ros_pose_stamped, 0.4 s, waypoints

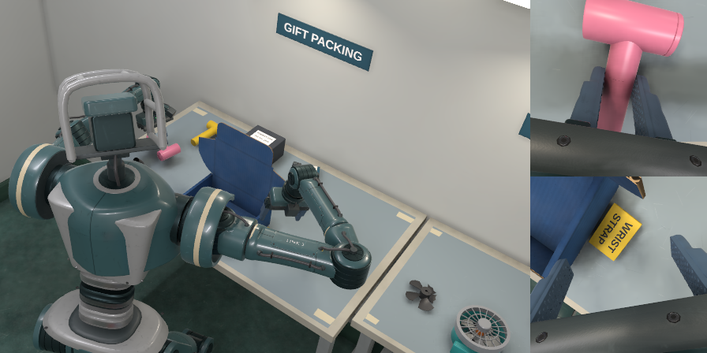R 347 -321 119, 21 24 -95, 46 -88 -12, 94. L 600 160 53, -8 -22 -97, -84 54 -5, 27. Base. Camera -875 -527 1312, 74 16 -65, 28 -96 9
right_pose: {position: {x: 0.3466, y: -0.3214, z: 0.1191}, orientation: {x: -0.960, y: -0.227, z: -0.132, w: 0.095}}
right_gripper: {position: 0.0943}
left_pose: {position: {x: 0.6001, y: 0.1596, z: 0.0532}, orientation: {x: 0.474, y: -0.873, z: 0.075, w: 0.089}}
left_gripper: {position: 0.0270}
base: {forward: 0.0000, left: 0.0000, turn_left: 0.000}

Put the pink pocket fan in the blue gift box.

right_pose: {position: {x: 0.3428, y: -0.3247, z: 0.1017}, orientation: {x: -0.936, y: -0.294, z: -0.155, w: 0.114}}
left_pose: {position: {x: 0.5393, y: 0.1406, z: 0.0487}, orientation: {x: 0.539, y: -0.830, z: 0.116, w: 0.085}}
left_gripper: {position: 0.0197}
base: {forward: -0.0002, left: 0.0000, turn_left: 0.000}
